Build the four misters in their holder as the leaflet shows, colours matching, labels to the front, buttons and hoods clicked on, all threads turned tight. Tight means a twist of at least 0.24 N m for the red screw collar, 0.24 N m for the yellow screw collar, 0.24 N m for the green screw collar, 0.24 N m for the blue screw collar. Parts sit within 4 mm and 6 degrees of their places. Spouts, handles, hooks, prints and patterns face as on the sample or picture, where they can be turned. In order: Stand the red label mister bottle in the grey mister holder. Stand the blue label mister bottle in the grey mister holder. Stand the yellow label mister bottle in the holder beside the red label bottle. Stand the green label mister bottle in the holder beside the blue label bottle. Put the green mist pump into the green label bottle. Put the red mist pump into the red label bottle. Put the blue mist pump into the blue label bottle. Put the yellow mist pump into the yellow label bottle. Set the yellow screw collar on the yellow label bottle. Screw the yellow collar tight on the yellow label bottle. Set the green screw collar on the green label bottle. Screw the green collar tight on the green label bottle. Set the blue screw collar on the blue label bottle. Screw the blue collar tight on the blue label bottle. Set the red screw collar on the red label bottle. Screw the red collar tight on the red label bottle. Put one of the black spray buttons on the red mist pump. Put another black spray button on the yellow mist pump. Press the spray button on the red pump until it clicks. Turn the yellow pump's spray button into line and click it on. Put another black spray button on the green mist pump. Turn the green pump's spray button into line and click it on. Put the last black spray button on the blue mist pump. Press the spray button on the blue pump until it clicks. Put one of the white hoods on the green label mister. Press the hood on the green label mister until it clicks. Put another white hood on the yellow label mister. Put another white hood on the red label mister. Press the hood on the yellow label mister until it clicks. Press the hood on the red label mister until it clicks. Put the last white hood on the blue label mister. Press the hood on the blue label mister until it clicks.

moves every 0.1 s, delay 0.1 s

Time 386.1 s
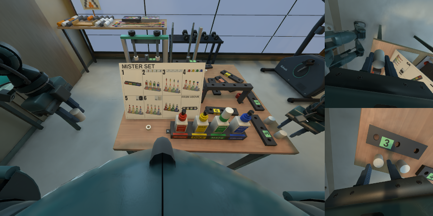C550 R654628313500600500452500588044e637543247 L430585307521598501499500600030e370533249 E500550

R500525499
R500518500
R500510500
hold
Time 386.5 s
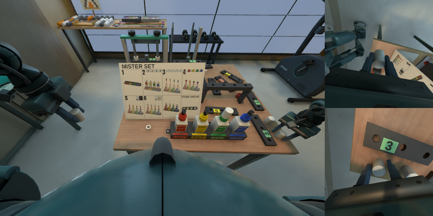C550 R654637313500600500452500588044e636545250 L430585306521598501498500600030e370533249 E500550

hold
R500499500500500500482
hold
hold
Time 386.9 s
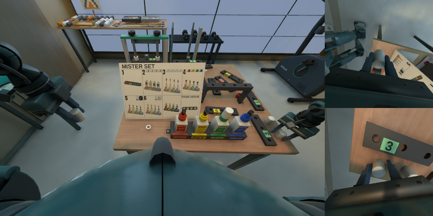C550 R654638313500600500452500588039e636545251 L430585306521598501498500600030e370533249 E500550

hold
hold
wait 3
R500495500
R500487500
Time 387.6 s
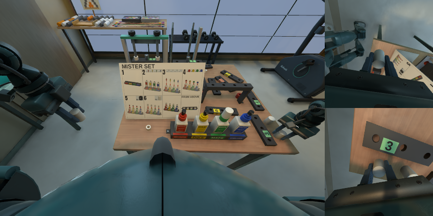C550 R654637313500600500452500588030e636545251 L430585306521598501498500600030e370533249 E500550

R500473500
R500461499
R500452499
R500448500
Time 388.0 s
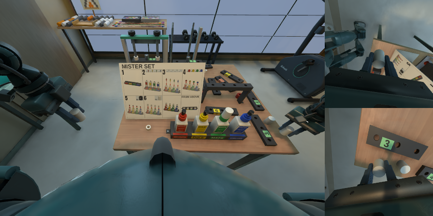C550 R653625313500600500452500588030e637543246 L430585306521598500498500600030e370533249 E500550

R495447500
R489449501
R477455501
R467462501
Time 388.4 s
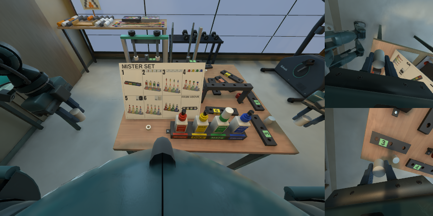C550 R650603313500600500452500588030e638540240 L430585307521598500498500600030e370533249 E500550

R457473502
R451482504
R447488504500500501500
R447490504
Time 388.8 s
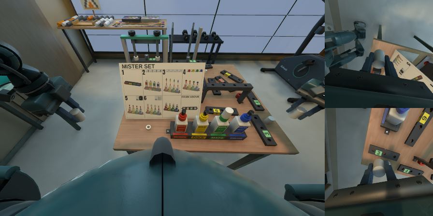C550 R632592315501600500452500588030e638540239 L430585306521598500498500600030e370533249 E500550

R447491503
R447491504
R447492504e496494523 Le501500500
R448492504
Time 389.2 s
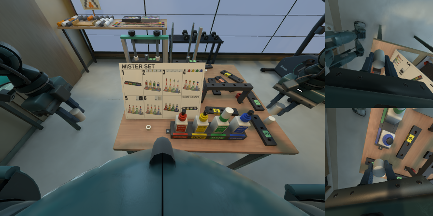C550 R610588316500600500452500588030e637539245 L430585307521598501499500600030e370533249 E500550

R447491503
R447491503
R447491504
R447491504500501501500e485489536
